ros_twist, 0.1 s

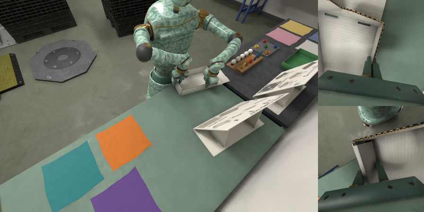R 401 -118 28, -2 -16 -99, 12 98 -16, 29. L 521 64 37, -5 0 -100, 99 -12 -5, 2. Base. Camera 1006 -571 818, -51 26 -82, 45 89 0

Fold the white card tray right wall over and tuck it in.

right_twist: {linear: {x: -0.002, y: -0.013, z: 0.002}, angular: {x: 0.00, y: 0.00, z: 0.00}}
right_gripper: {position: 0.021}
left_twist: {linear: {x: 0.000, y: 0.000, z: 0.000}, angular: {x: 0.00, y: 0.00, z: 0.00}}
left_gripper: {position: 0.000}
cmd_vel: {linear: {x: 0.000, y: 0.000}, angular: {z: 0.00}}
